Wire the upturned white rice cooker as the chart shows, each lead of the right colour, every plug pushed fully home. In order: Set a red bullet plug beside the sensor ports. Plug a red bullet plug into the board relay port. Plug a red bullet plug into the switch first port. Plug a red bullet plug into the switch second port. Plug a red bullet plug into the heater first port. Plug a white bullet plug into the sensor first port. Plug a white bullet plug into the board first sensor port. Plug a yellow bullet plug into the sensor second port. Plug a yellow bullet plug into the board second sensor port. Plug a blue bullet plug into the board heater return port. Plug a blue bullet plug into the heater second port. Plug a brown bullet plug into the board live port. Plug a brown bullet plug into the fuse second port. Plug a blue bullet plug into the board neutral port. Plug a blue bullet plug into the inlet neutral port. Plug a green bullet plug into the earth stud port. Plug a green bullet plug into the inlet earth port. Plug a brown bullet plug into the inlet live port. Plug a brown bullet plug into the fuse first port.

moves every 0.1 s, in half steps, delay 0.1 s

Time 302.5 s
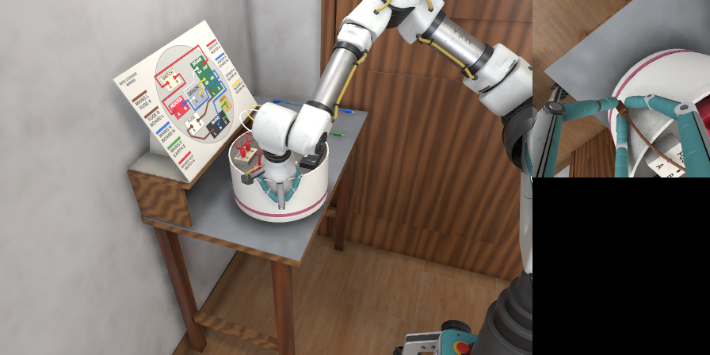C538 R500672449501595532497468595012t500489700i510506699m488508700e564559477

Rt500516493i483490492m520486490
R501494496t500510496i490495496m513489494
R503488497
R501474496
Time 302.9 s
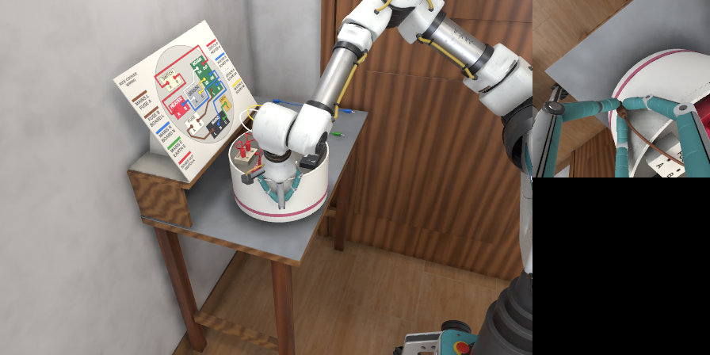C538 R500671449500595532497468595008t500491698i508504698m489508699e564559477

R501458496
R499442496
R501436496
R501450496e511484498
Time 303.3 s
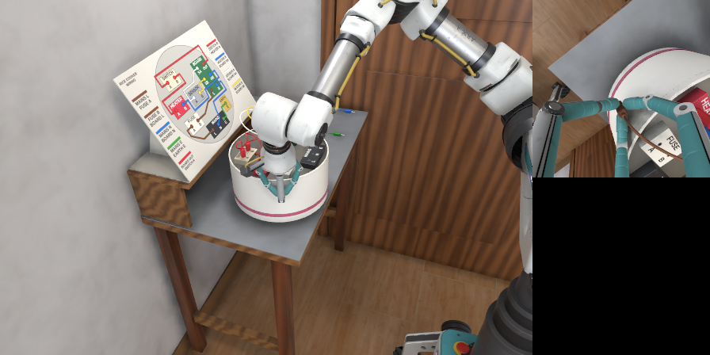C538 R500665449500595532497468595008t500490698i507504698m489507699e566557477

Rm512488494
hold
hold
hold
